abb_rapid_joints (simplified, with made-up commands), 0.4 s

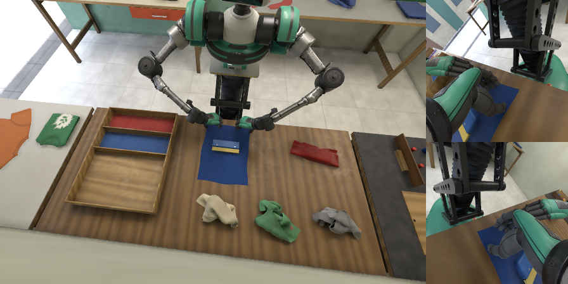R joints 52 48 -77 104 99 -71 -79, 313 -99 30, -6 -1 -100, -57 82 2, 45, tips 15 17 124, 21 77 126, 4 77 126, -13 78 122, -27 79 109. L joints 69 50 -96 104 108 -62 -82, 316 102 30, -5 1 -100, 57 82 -2, 45, tips 15 -17 124, 21 -77 125, 4 -76 125, -12 -78 121, -28 -80 109. Torso joints 313. Base. Camera 931 -22 962, -47 -5 -88, -12 99 1
T_ROB_R: MoveAbsJ [52.4,48.5,-76.7,103.9,98.9,-71.4,-79.0], v10, fine, tool0;
T_ROB_R: g_MoveTo 45.3;
T_ROB_R: Set_thumb [15.2,16.6,124.3];
T_ROB_R: Set_index [21.3,76.9,125.7];
T_ROB_R: Set_middle [4.2,76.9,125.6];
T_ROB_R: Set_ring [-12.9,77.7,122.0];
T_ROB_R: Set_little [-27.2,79.1,109.3];
T_ROB_L: MoveAbsJ [68.5,49.9,-95.9,104.2,108.1,-61.7,-81.9], v10, fine, tool0;
T_ROB_L: g_MoveTo 44.9;
T_ROB_L: Set_thumb [15.1,-16.6,124.1];
T_ROB_L: Set_index [21.2,-76.6,125.4];
T_ROB_L: Set_middle [3.8,-76.5,125.0];
T_ROB_L: Set_ring [-12.2,-77.9,121.2];
T_ROB_L: Set_little [-27.9,-79.7,109.1];
Set_torso [312.6];
Set_base [0.0,0.0,0.0];

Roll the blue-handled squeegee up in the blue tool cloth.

T_ROB_R: MoveAbsJ [51.4,47.6,-77.2,102.0,98.2,-70.6,-80.5], v40, fine, tool0;
T_ROB_R: g_MoveTo 45.4;
T_ROB_R: Set_thumb [15.3,16.5,124.3];
T_ROB_R: Set_index [21.3,77.0,125.6];
T_ROB_R: Set_middle [4.1,76.6,125.6];
T_ROB_R: Set_ring [-13.0,77.6,122.0];
T_ROB_R: Set_little [-27.0,79.0,109.3];
T_ROB_L: MoveAbsJ [68.4,48.8,-97.9,102.4,108.4,-60.0,-83.3], v40, fine, tool0;
T_ROB_L: Set_thumb [15.1,-16.4,124.2];
T_ROB_L: Set_index [21.2,-76.4,125.4];
T_ROB_L: Set_middle [3.8,-76.4,125.0];
T_ROB_L: Set_ring [-12.2,-77.7,121.2];
T_ROB_L: Set_little [-27.8,-79.5,109.1];
Set_base [0.0,-0.1,0.0];
